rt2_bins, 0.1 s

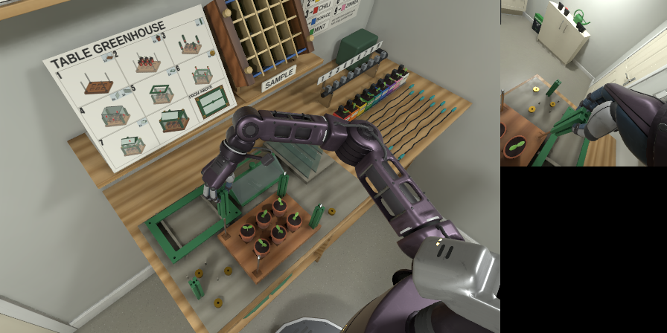R 519 43 282, -1 0 -100, -1 100 0, 17, tips 12 23 104, 20 52 106, 5 53 105, -8 35 47, -18 35 42. Base. Camera 173 251 926, 46 -40 -80, -64 -77 2

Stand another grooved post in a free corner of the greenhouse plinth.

0 128 128 128 128 128 126 249 128 128 128 128 128 128 128 128 128 128 128 128 128 128 128 128 128 128
